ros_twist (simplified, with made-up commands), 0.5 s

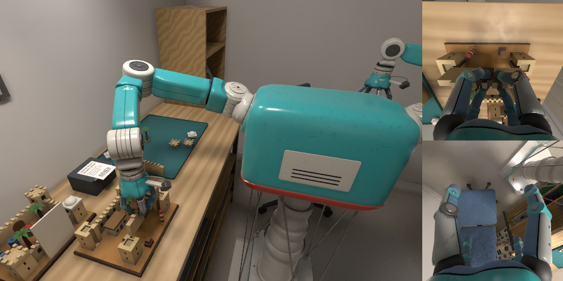R 344 -239 261, 0 0 -100, 0 100 0, 126, tips 0 -73 123, 72 0 123, 0 72 123, -72 0 123. L -303 452 132, -1 -1 -100, -72 -70 2, 14, tips 0 13 123, 14 0 123, 0 -15 123, -15 0 123. Base. Camera -661 158 632, 81 22 -54, 27 -96 1

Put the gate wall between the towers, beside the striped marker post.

right_twist: {linear: {x: 0.000, y: 0.000, z: 0.000}, angular: {x: 0.00, y: 0.00, z: 0.00}}
right_gripper: {position: 0.126}
right_thumb: {thumb_x: 0.000, thumb_y: 0.000, thumb_z: 0.000}
right_index: {index_x: 0.000, index_y: 0.000, index_z: 0.000}
right_middle: {middle_x: 0.000, middle_y: 0.000, middle_z: 0.000}
right_ring: {ring_x: 0.000, ring_y: 0.000, ring_z: 0.000}
left_twist: {linear: {x: 0.000, y: -0.002, z: -0.032}, angular: {x: 0.02, y: 0.03, z: 0.03}}
left_gripper: {position: 0.000}
left_thumb: {thumb_x: 0.000, thumb_y: 0.000, thumb_z: 0.000}
left_index: {index_x: 0.000, index_y: 0.000, index_z: 0.000}
left_middle: {middle_x: -0.002, middle_y: 0.000, middle_z: -0.002}
left_ring: {ring_x: 0.000, ring_y: 0.000, ring_z: -0.002}
cmd_vel: {linear: {x: 0.000, y: 0.000}, angular: {z: 0.000}}
